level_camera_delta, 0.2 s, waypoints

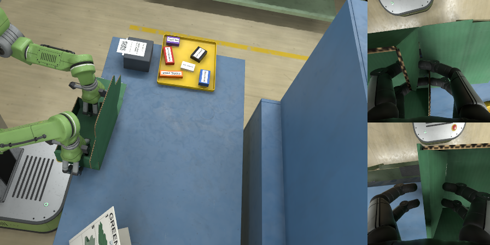R -213 1219 530, 7 100 -1, 20 0 98, 45, tips 18 -28 131, 18 33 130, -18 33 131, -18 -26 131. L -169 1234 768, 18 98 -5, 32 -1 95, 0, tips 19 -12 128, 18 -26 133, -18 -6 129, -18 9 128. Base. Camera 2064, 12 85 51, 99 -13 0

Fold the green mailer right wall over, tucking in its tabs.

R500503501500499500495t500505500i500498500m500500500r500505500 L496510501501500501500t500485484i500524492m500510495r500490495 B500500500
